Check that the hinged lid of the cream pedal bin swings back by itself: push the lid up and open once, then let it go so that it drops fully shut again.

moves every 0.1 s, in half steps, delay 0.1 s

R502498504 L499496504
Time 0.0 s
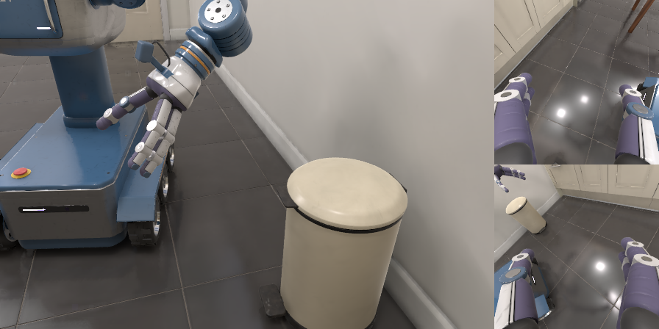C531 R299566364579554472451528417126t500425646i512574647m488574647e265488450 L456567375435562455440495580126t500575645i512426647m488426647e485483470

L504500508501496498500
L507504511504492495500
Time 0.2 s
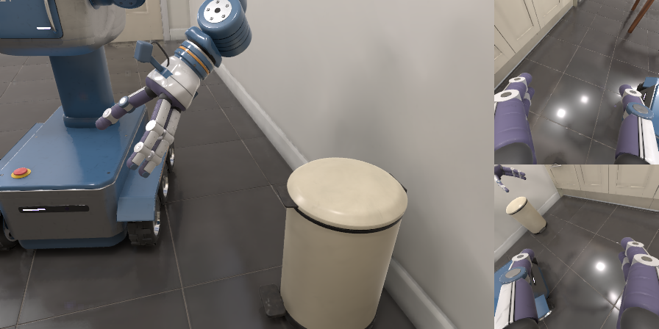C531 R299566365579554472451528418126t500425646i512574647m488574647e265488450 L456567376436562455440495580126t500575645i512426647m488426647e486482470

L511512517506488492500
L515520523511484491500
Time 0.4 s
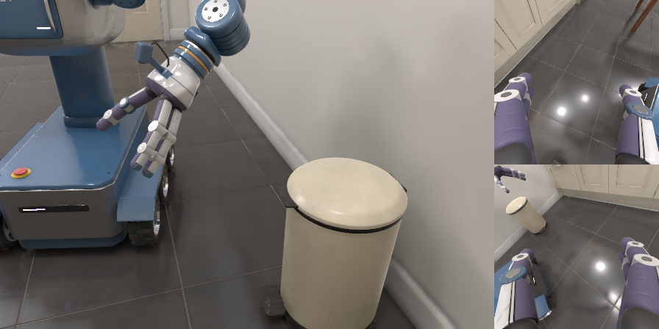C531 R299566365579554472451528418126t500425646i512574647m488574647e265488450 L457568377439565454436495577126t500575645i512426647m488426647e487482472

L518524528513478488500
L521530534516474484500
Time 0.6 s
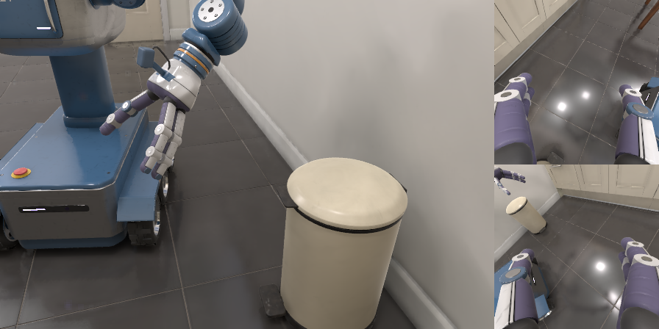C531 R299566364579554472451528418126t500425646i512574647m488574647e265488450 L459572379446569453430495572126t500575645i512426647m488426647e488482475

L524532533516472484500
L524532533516474484500
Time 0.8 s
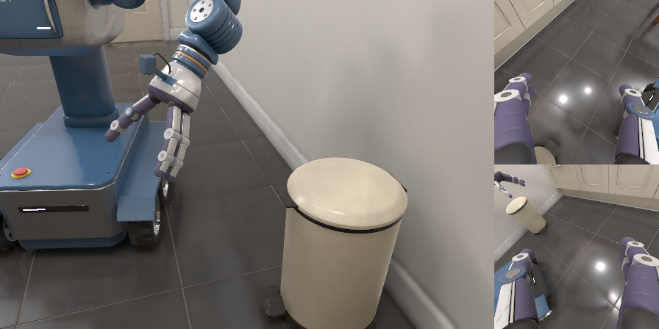C531 R299566365579554472451528417126t500425646i512574647m488574647e265488450 L461576382455575451423495564126t500575645i512426647m488426647e490483478

L523530532516476484500
L521526531514476486500
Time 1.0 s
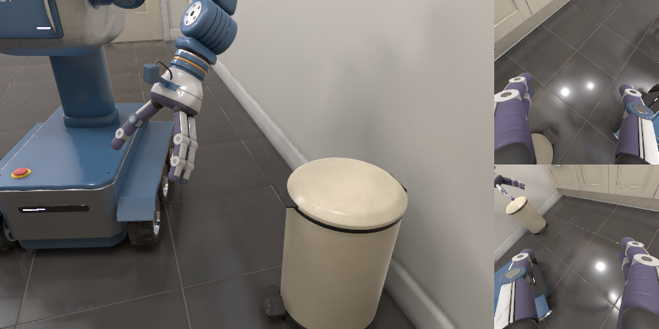C531 R299566364579554472451528418126t500425646i512574647m488574647e265488450 L463579384463579452418496557126t500575645i512426647m488426647e491483479

L520526530514478486500
L518526528513480488500
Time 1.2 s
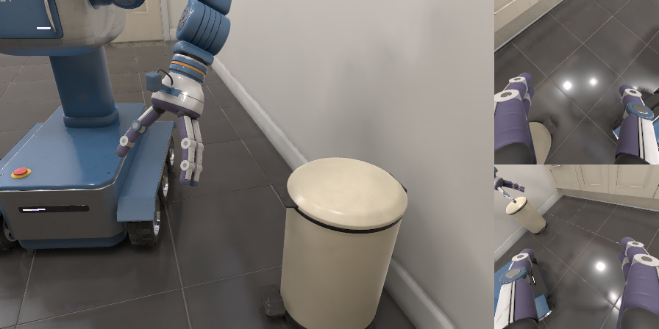C531 R299566365579554472451528418126t500425646i512574647m488574647e265488450 L466583386471583453413497549126t500575645i512426647m488426647e491483479

L518528528512478486500
L520528530513476485500
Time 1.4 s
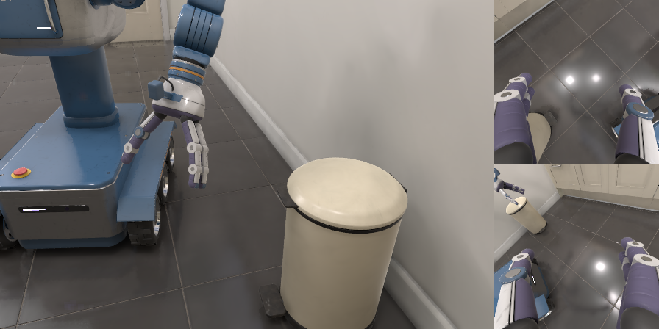C531 R299566364579554472451528418126t500425646i512574647m488574647e265488450 L468586387478586455410499543126t500575645i512426647m488426647e490482478

L521532531514476486500
L522536529514474486500
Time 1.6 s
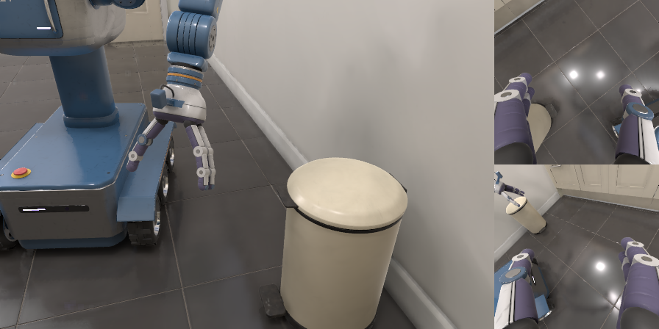C531 R299566365579554472451528418126t500425646i512574647m488574647e265488450 L470590389486589457406502535126t500575645i512426647m488426647e488482475

L525540526514472483500
L528542526515470482500
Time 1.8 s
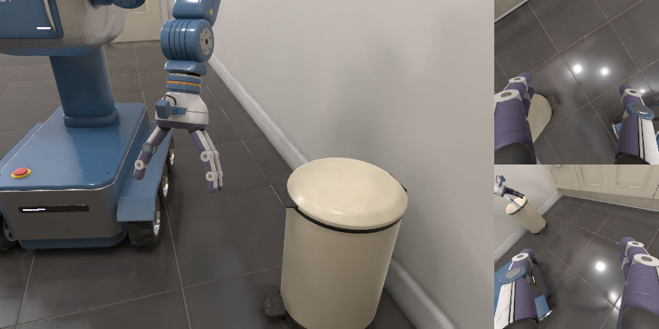C531 R299566365579554472451528418126t500425646i512574647m488574647e265488450 L473594391496592461403506525126t500575645i512426647m488426647e486481472

L529544527515470482500
L531546526515470482500
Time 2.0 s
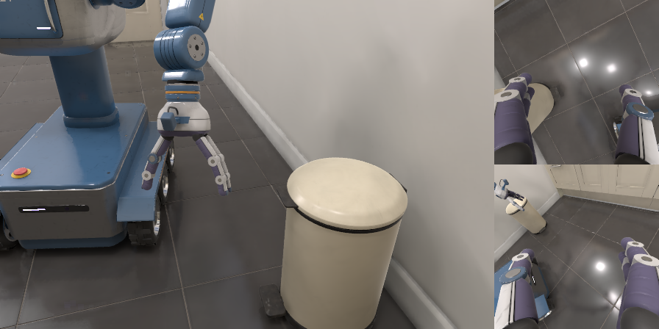C531 R299566365579554472451528418126t500425646i512574647m488574647e265488450 L477601394508595468402513513126t500575645i512426647m488426647e482481467

L532546524514472483500
L533548523514472483500
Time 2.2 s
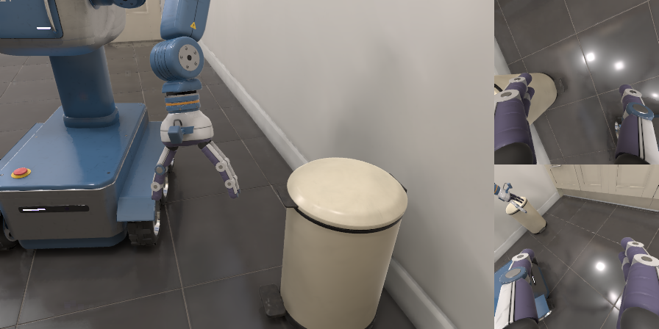C531 R299566365579554472451528418126t500425646i512574647m488574647e265488450 L480604395515595473402517506126t500575645i512426647m488426647e478483461

L534548521515470482500
L536548522517470483500
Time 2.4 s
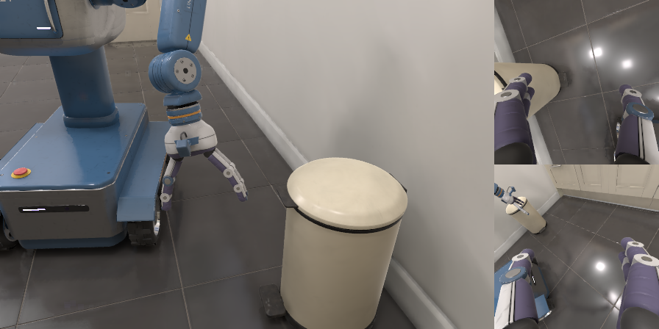C531 R299566365579554472451528418126t500425646i512574647m488574647e265488450 L484610397524595481403523496126t500575645i512426647m488426647e474485455

L534542521513474485500
L533538520512476486500
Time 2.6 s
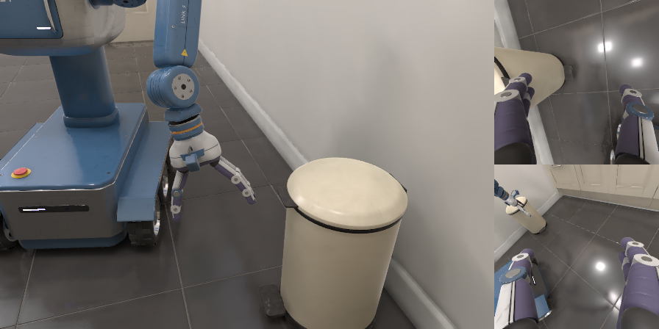C531 R299566364579554472451528418126t500425646i512574647m488574647e265488450 L488615399530595489405529488126t500575645i512426647m488426647e471489450

L527532518510480488500
L518522513508488491500
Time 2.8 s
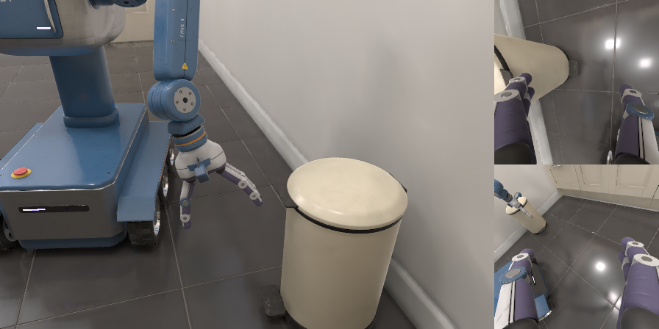C531 R299566364579554472451528418126t500425646i512574647m488574647e265488450 L492619401536593496408535481126t500575645i512426647m488426647e469493447

L511510509504494495500
hold
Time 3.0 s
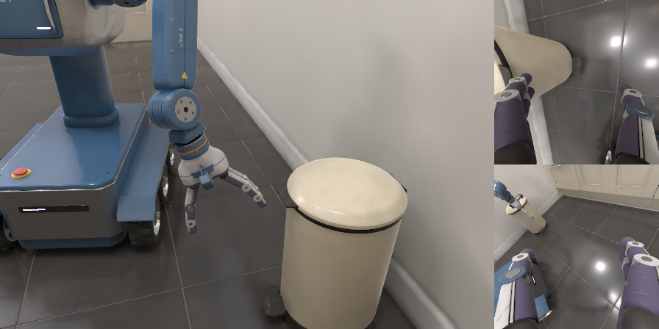C531 R299566364579554472451528418126t500425646i512574647m488574647e265488450 L492620401537593498409536480126t500575645i512426647m488426647e468495445

hold
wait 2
L500496506
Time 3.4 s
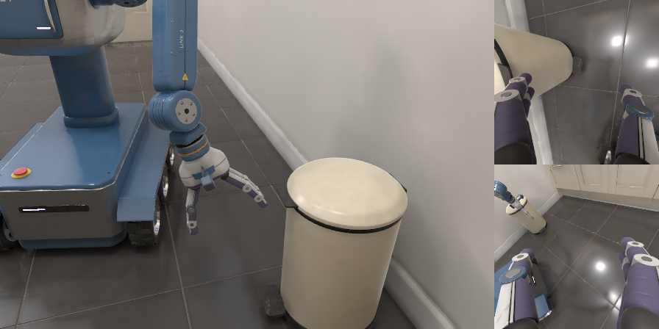C531 R299566364579554472451528418126t500425646i512574647m488574647e265488450 L493620401537593498409536480126t500575645i512426647m488426647e468495445

hold
L502496507
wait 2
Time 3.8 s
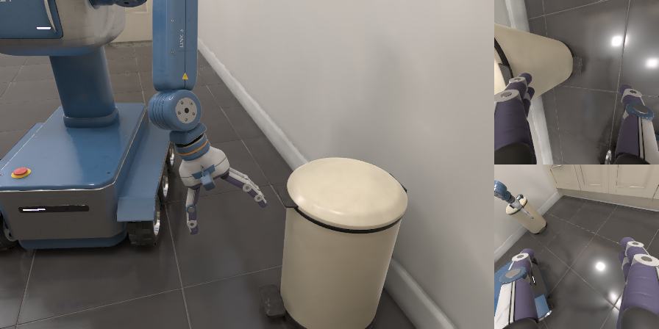C531 R299566364579554472451528418126t500425646i512574647m488574647e265488450 L493620401537593498409536480126t500575645i512426647m488426647e469494446

L500500506
L505510509
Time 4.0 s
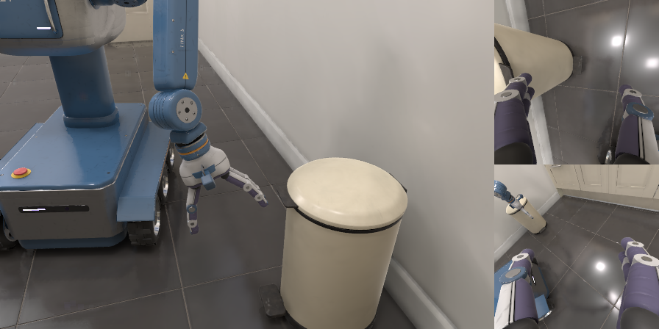C531 R299566365579554472451528418126t500425646i512574647m488574647e265488450 L493620401537593498409536480126t500575645i512426647m488426647e469494446

L513522516
L523536525
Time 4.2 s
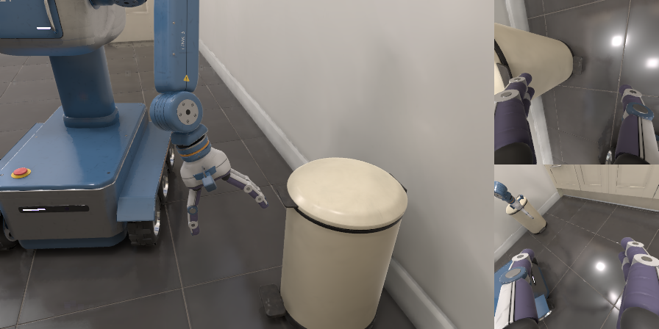C531 R299566365579554472451528418126t500425646i512574647m488574647e265488450 L494623402537593498409536480126t500575645i512426647m488426647e470496445

L530544533
L531538534
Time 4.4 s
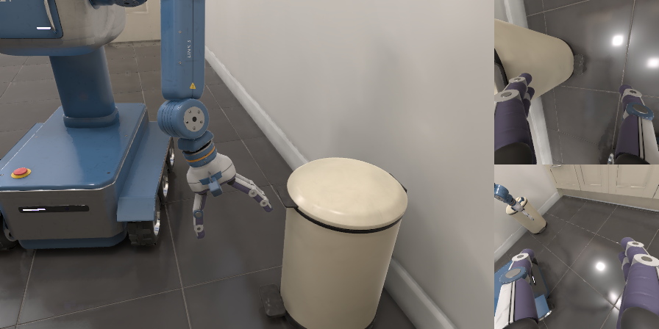C531 R299566365579554472451528418126t500425646i512574647m488574647e265488450 L497627405537593498409536480126t500575645i512426647m488426647e472500446

L533524533
L528502529
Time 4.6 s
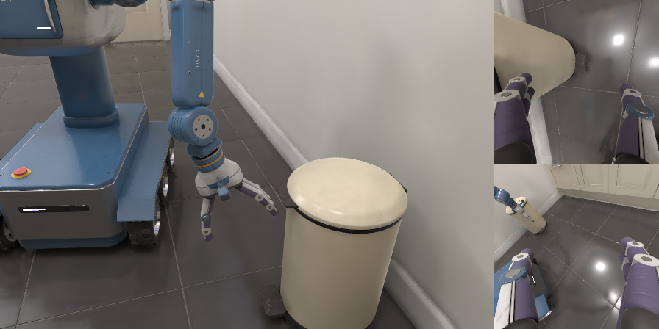C531 R299566364579554472451528418126t500425646i512574647m488574647e265488450 L500631408537593498409536480126t500575645i512426647m488426647e475502447

L522486524
L511474517
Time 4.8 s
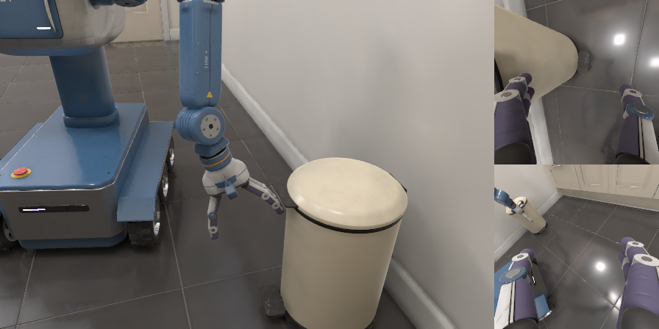C531 R299566365579554472451528418126t500425646i512574647m488574647e265488450 L503630410537593498409536480126t500575645i512426647m488426647e479502450

L504466511
L500456506501498498500
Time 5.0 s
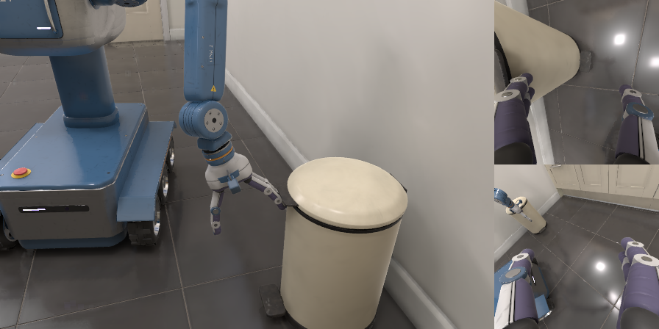C531 R299566364579554472451528418126t500425646i512574647m488574647e265488450 L503626411537593498409536480126t500575645i512427647m488426647e480500453

L500450506
L505440507503498497500i500498499
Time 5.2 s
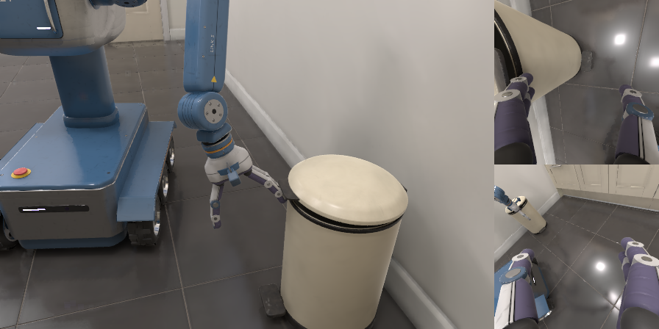C531 R299566364579554472451528418126t500425646i512574647m488574647e265488450 L503622411537593498409536480126t500575645i512427647m488426647e482496455

L509426508505498497500
L518412507505498497500
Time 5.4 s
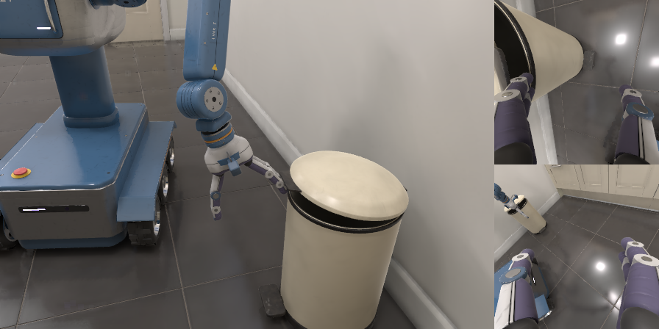C531 R299566364579554472451528418126t500425646i512574647m488574647e265488450 L504614411538592500409537480126t500575645i512427647m488427647e483492459

L528406510507498498500i500497499
L539404512507496498500
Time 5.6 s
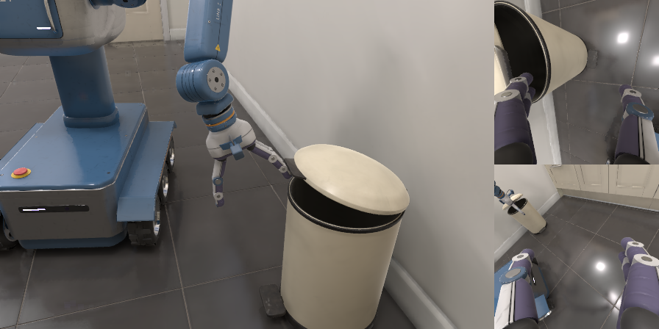C531 R299566364579554472451528418126t500425646i512574647m488574647e265488450 L507604411539592502410538480126t500575646i512427647m488427647e486488466

L547406516507496498500
L554410517507496495500i500497499
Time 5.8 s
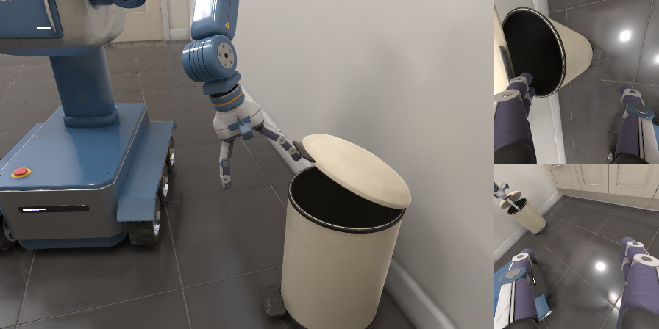C531 R299566364579554472451528417126t500425646i512574647m488574647e265488450 L511595412539592504410539480126t500575646i512427647m488427647e490486473

L560414519507498495500
L564420520508498496500
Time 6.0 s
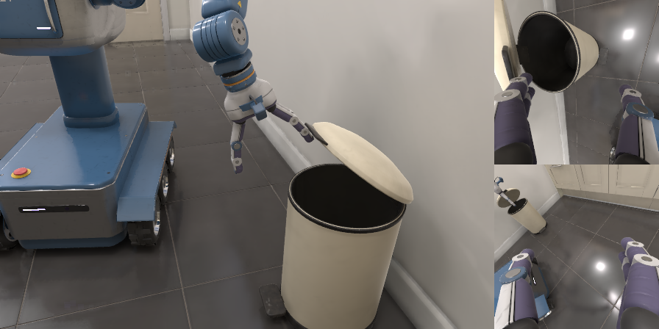C531 R299566364579554472451528417126t500425646i512574647m488574647e265488450 L518586414540591506411541480126t500575646i512426647m488426647e493486480

L569422521507496498500
L572430524507496495500
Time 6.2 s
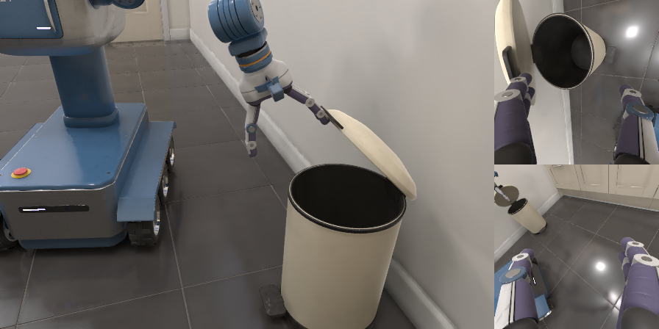C531 R299566364579554472451528417126t500425646i512574647m488574647e265488450 L525578415540591509411541480126t500575646i512426647m488426647e495486485

L576438525507496495500i500498499
L574448523507498495500
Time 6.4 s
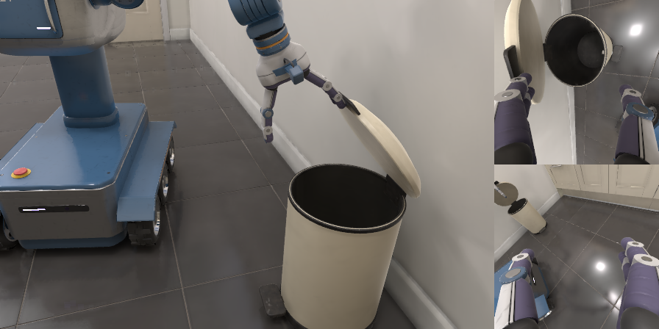C531 R299566365579554472451528417126t500425646i512574647m488574647e265488450 L533571417541590511412543480126t500575646i512426647m488426647e497487488

L564460520505498497500
L550470518504498498500
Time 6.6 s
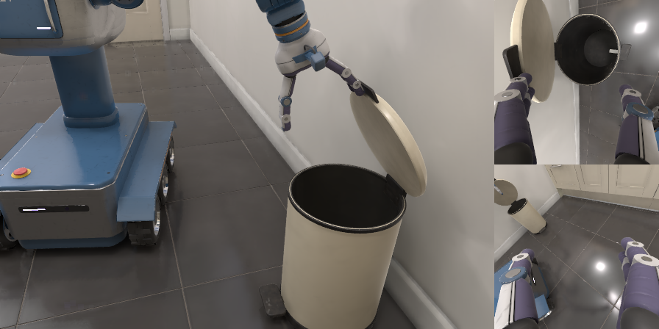C531 R299566365579554472451528418126t500425646i512574647m488574647e265488450 L540567419542590513412544480126t500575646i512426647m488426647e497488488

L534480516504498498500
L525488513i500498499
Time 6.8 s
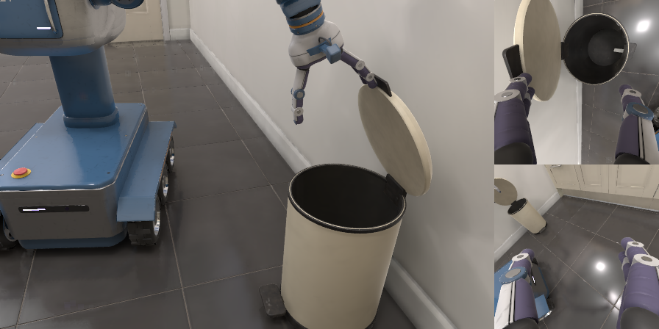C531 R299566365579554472451528418126t500425646i512574647m488574647e265488450 L544565420542590514412544480126t500575646i512426647m488426647e497488488

L517492511
L508494509i500499499
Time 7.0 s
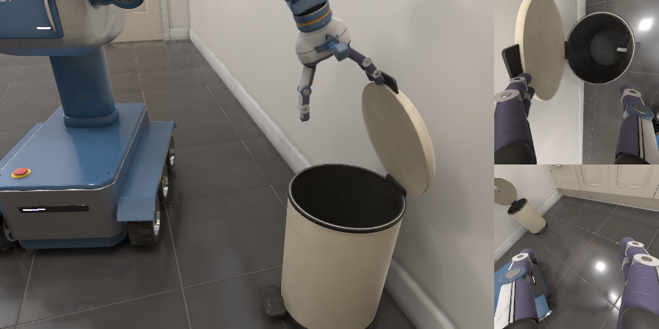C531 R299566364579554472451528418126t500425646i512574647m488574647e265488450 L546564420542589515413544480126t500575646i512425646m488426647e497488488

hold
hold
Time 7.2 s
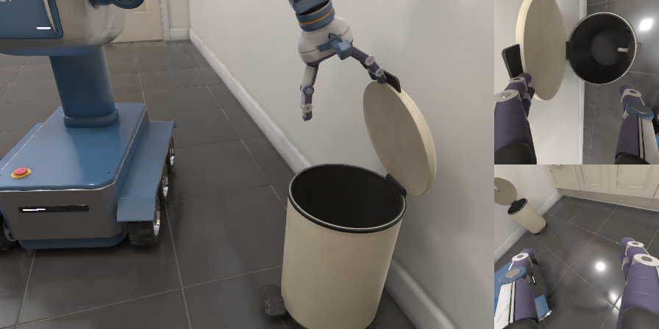C531 R299566365579554472451528418126t500425646i512574647m488574647e265488450 L547564420542589515413545480126t500575646i512425646m488426647e497488488

Li500500501
Li500501501
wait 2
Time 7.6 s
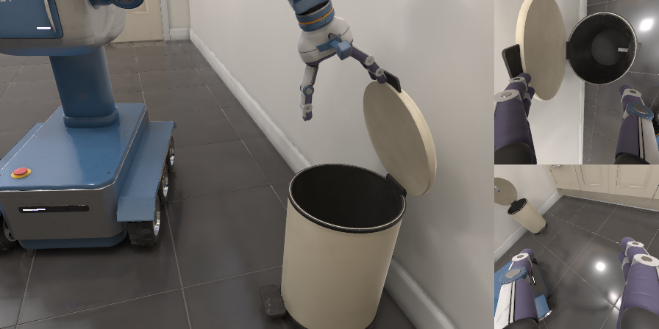C531 R299566365579554472451528418126t500425646i512574647m488574647e265488450 L547564420542589515413545480126t500575646i512426647m488426647e497488488

L498500509
hold
hold
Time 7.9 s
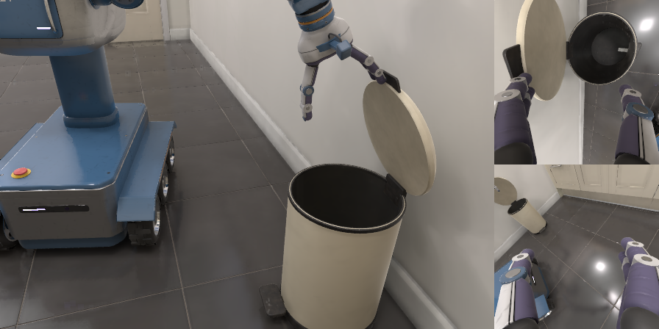C531 R299566365579554472451528418126t500425646i512574647m488574647e265488450 L546564420542589515413545480126t500575646i512426647m488426647e497488488

hold
L492486506
